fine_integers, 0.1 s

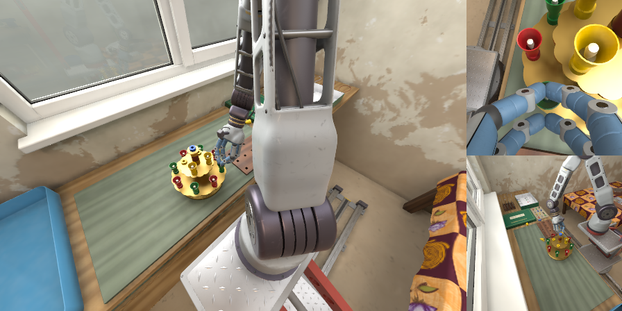R 572 -105 131, -9 49 -87, 98 18 0, 0, tips 18 -4 147, 18 8 147, -18 6 147, -18 -6 147. Base. Head -43 49. Camera 260 137 617, 48 -45 -76, -68 -73 0
57222,-10481,13143,-17349,-20696,-4597,0,1846,-445,14704,1842,765,14706,-1842,631,14670,-1842,-625,14656,0,0,0,-7499,8581

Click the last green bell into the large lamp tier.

57221,-10481,12644,-17350,-20693,-4608,47,1846,-57,14517,1842,153,14428,-1842,153,14451,-1842,-189,14455,-1,14,0,-7502,8580
